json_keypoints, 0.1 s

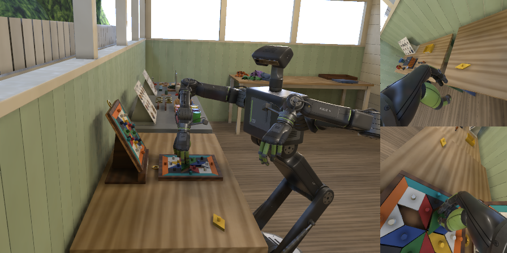R 455 -80 61, -12 -13 -98, 53 83 -18, 5, tips 15 36 124, 24 55 125, 6 57 125, -10 43 56, -22 42 51. L 348 393 224, 0 -1 -100, -94 -34 0, 31, tips 15 -24 124, 24 -70 125, 6 -70 125, -10 -40 66, -21 -39 59. Base. Camera 1117 1304 666, -42 -86 -27, -90 43 3
{"right": {"points": [468.7, -64.0, 179.5, 448.0, -90.5, 63.7, 461.3, -69.6, 59.2], "thumb": [14.9, 36.0, 124.0], "index": [23.6, 55.0, 125.4], "middle": [5.6, 57.3, 125.2], "ring": [-10.2, 43.2, 55.9], "little": [-21.8, 41.8, 50.9]}, "left": {"points": [347.2, 393.7, 343.8, 323.9, 384.3, 223.8, 371.4, 401.7, 223.8], "thumb": [14.9, -24.3, 124.0], "index": [24.0, -69.7, 125.3], "middle": [5.9, -69.9, 125.3], "ring": [-9.7, -40.2, 66.1], "little": [-21.0, -38.8, 59.5]}, "base": [0.0, 0.0, 0.000]}

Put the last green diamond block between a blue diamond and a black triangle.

{"right": {"points": [468.9, -63.4, 176.0, 449.3, -87.8, 59.7, 459.8, -71.1, 56.2], "thumb": [15.8, 45.4, 121.1], "index": [22.9, 50.4, 123.6], "middle": [6.3, 52.1, 122.9], "ring": [-10.5, 42.7, 56.2], "little": [-21.4, 41.7, 51.2]}, "left": {"points": [347.2, 393.6, 343.8, 323.8, 384.2, 223.8, 371.4, 401.7, 223.9], "thumb": [15.0, -24.0, 124.0], "ring": [-9.8, -40.3, 65.9], "little": [-20.8, -38.8, 58.6]}, "base": [0.0, -0.1, 0.000]}
